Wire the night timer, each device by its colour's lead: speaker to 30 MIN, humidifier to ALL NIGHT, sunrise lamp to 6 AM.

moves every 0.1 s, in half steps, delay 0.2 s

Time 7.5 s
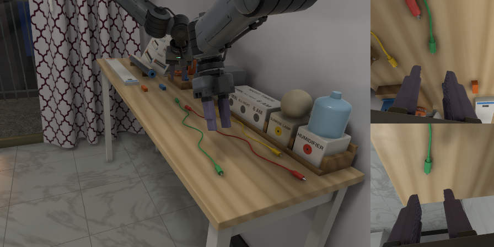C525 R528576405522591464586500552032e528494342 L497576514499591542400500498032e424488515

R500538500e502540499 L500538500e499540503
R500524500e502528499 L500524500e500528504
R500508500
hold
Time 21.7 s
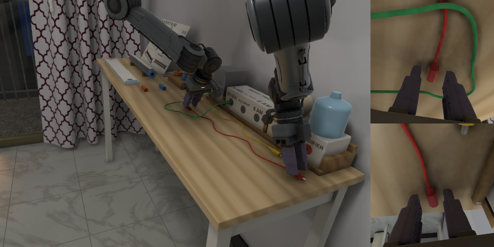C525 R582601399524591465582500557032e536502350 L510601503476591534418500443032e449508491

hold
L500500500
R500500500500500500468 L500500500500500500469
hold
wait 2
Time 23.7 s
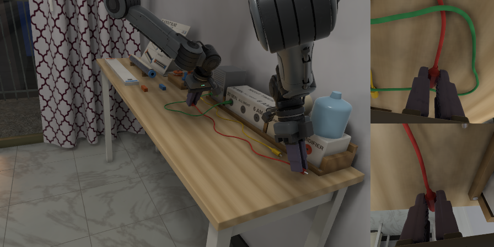C525 R582593399528591468575500566014e536500345 L513591502484591539409502459014e448507499

R499472507500472500500 L528478485499538498500
R499480507500472500500 L531484486499538498500
R501486506500474500500 L529490486499538498500
R498490505500474500500 L531492486501536497500
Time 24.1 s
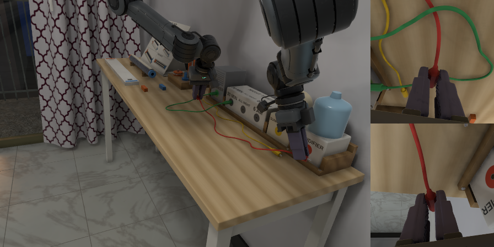C525 R582587401534591475560500580014e539497339 L520587499497591541401502487014e448505505

R497492506500474500500 L532494483501536497500
R499494507500474500500 L532494483498538496500e495496512
R499496510501472502500 L530496484498538496500e491496512
R498498508501472502500e533476489 L530498484498536496500
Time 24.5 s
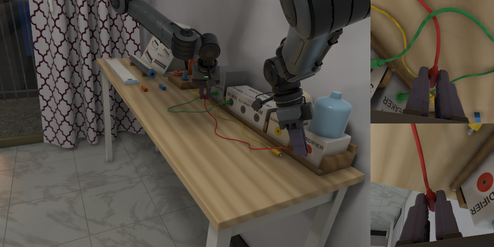C525 R582585402538591481545500589014e543493335 L526585495509591540401504513014e448504508

R498496505500474500500 L531496481498536496500
R499496507502474499500 L531496481499538498500
R496498509503474501500 L529496482499538498500
R498496508500474500500 L529496482498536496500
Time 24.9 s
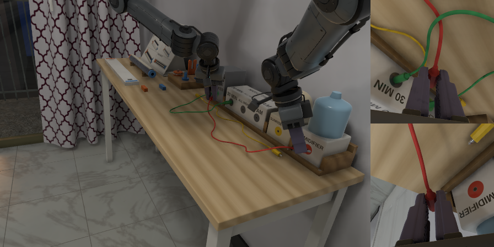C525 R581585404541591492522499598014e550488333 L533585491523591534410506544014e447504509

R499496507500476500500 L529498482498536496500
R498498505500480500500 L525498484499534498500
R498498505500486500500 L518498488499524498500
R499500503500492500500 L512498493499514498500
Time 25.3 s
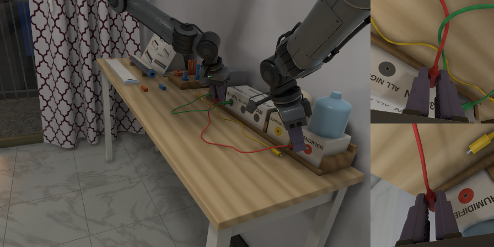C525 R581584405542591498505499600014e554484332 L539584487533591526425508566014e446503510

L507498496500506500500
L501500497500502500500
hold
hold
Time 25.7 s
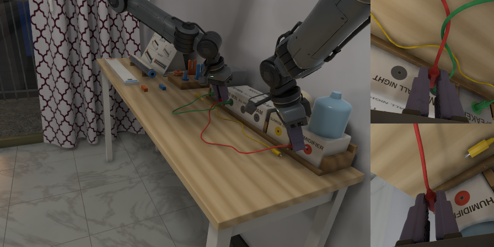C525 R581584406542591500503499600014e555483331 L541584486534591524428509569014e446503510

R501502502500496500500 L504502498500502500500
R502504504500490500500 L507504496500506500500
R504510507500482500500 L512510493500512500500
R502514512500474500500 L518514490500518500500
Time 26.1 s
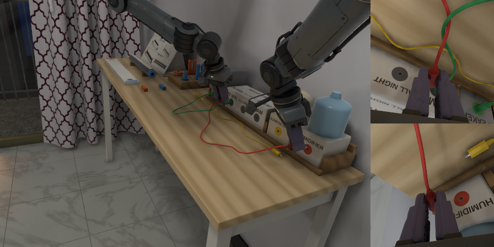C525 R581584406542591501499499600014e555483332 L541584486535591524430509570014e446503510

R504516516500470500500 L520518487500524500500e517500502
R506518515500468500500e520488512 L524520485500526500500
R505518518502466499500e520490512 L524520485500526500500
R506518515502468499500e515494510 L525518487500526500500
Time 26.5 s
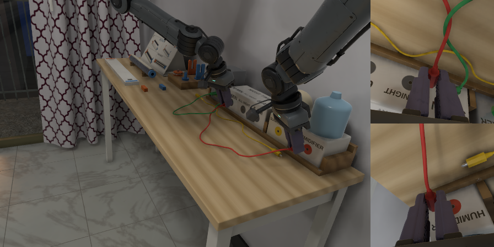C525 R582589410541591512474499597014e559481334 L546589483539591517445508583014e450504510

R509516516500472500500 L524514494500518500500
R516512516500478500500 L526508502500512500500
R519506515500488500500 L523504505
R519502510 L518500508
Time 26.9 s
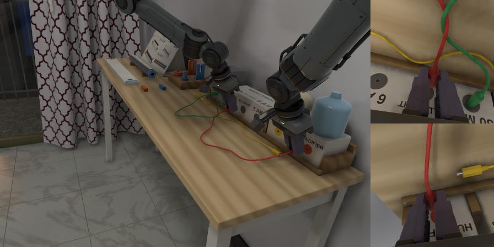C525 R585592413538590520456499590014e562480336 L552592482541591512456508589014e454504509

R519498510 L515500508
R519498510 L516500509
R519498510 L519498510
R518498508 L519496510
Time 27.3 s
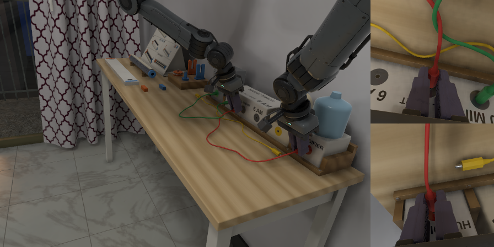C525 R588592415538590520455499590014e563480338 L555592483540591512456508589014e457504508

R525494512 L526494513
R531492515 L531492515
R537490518 L537490518
R540490519 L542490523
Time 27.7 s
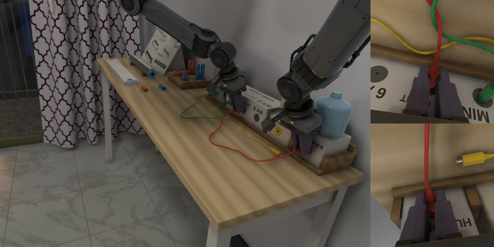C525 R590592416536591519455499589014e563481340 L556592484539592511456508590014e459504507

R537490518 L538490520
R532490517 L532490517
R515494508e502496499 L516494509
R500498500 L498496501
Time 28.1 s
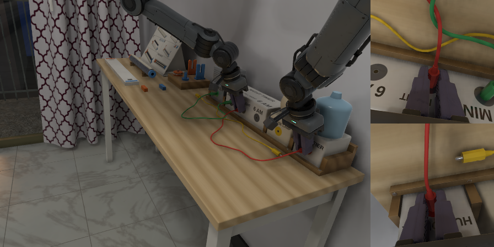C525 R591592416536592519455499589014e563481341 L557592484538592511456508589014e460504507

R495498498 L495498498
hold
hold
R500500500500500500500 L500500500500500500500
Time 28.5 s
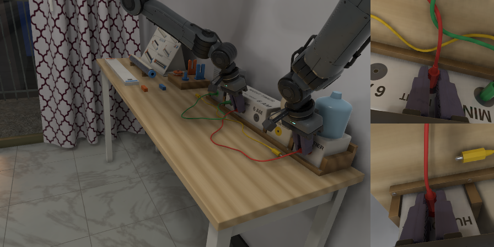C525 R591592416538591519456499590014e563481340 L557592484540591512456508589014e458504507

hold
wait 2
R499500498500500500518 L500500500500500500518
hold
hold
